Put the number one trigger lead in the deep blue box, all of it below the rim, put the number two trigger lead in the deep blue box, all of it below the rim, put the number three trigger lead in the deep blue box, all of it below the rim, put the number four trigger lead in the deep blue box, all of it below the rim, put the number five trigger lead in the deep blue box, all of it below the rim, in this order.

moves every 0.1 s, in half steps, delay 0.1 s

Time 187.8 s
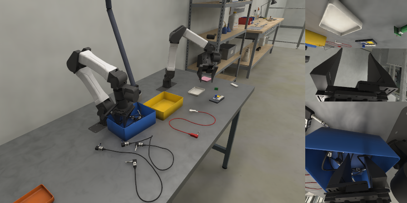C529 R460647458506599513409500541043 L594637566494566425600501493075

R564416527510502494496
R560416514510500496500
R551434506510498499495
R538462501
R525484502
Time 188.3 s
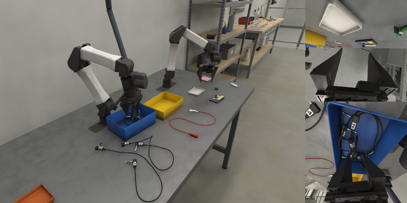C529 R472634459511598516408504540034 L594637566494566425600501493075

hold
R507498505
hold
hold
hold
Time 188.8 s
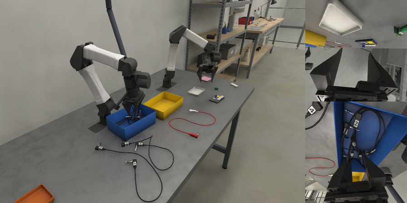C529 R474634459509598517408501540034 L594637566494566425600501493075

R505494503
hold
hold
hold
hold
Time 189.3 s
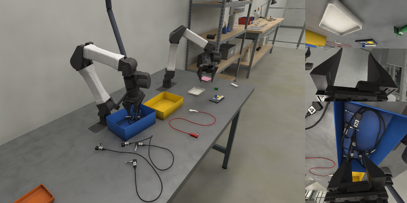C529 R474634459509598517408501540034 L594637566494566425600501493075

hold
hold
hold
hold
hold
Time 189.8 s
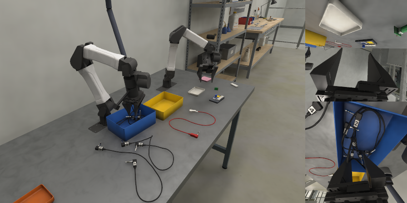C529 R474634459509598517408501540034 L594637566494566425600501493075

hold
hold
hold
hold
hold
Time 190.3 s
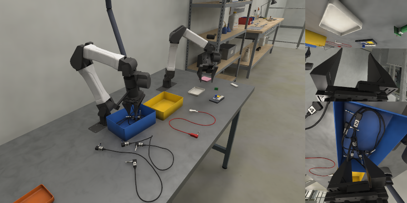C529 R474634459509598517408501540034 L594637566494566425600501493075

hold
hold
hold
hold
hold
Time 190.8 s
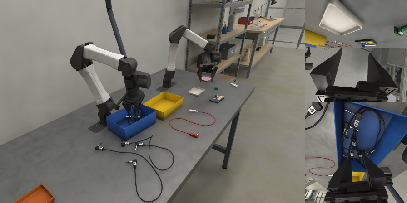C529 R474634459509598517408501540034 L594637566494566425600501493075

hold
hold
hold
hold
hold
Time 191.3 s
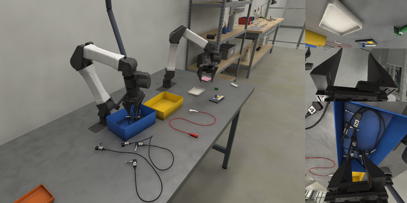C529 R474634459509598517408501540034 L594637566494566425600501493075

hold
hold
hold
hold
hold
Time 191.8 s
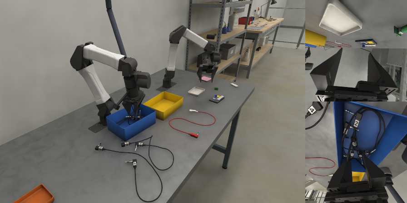C529 R474634459509598517408501540034 L594637566494566425600501493075

hold
hold
hold
hold
hold
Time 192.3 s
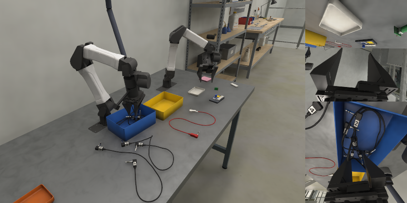C529 R474634459509598517408501540034 L594637566494566425600501493075

hold
R505496503
R505504506
R508516506
R509536508
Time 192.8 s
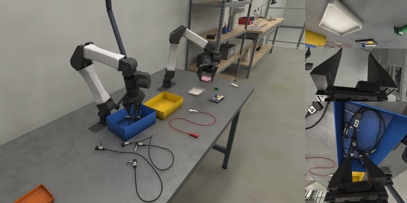C529 R474634459509598517408501540034 L594637566494566425600501493075

R514558509503498500500
R515576511
R519578510
R522568507
R524552506
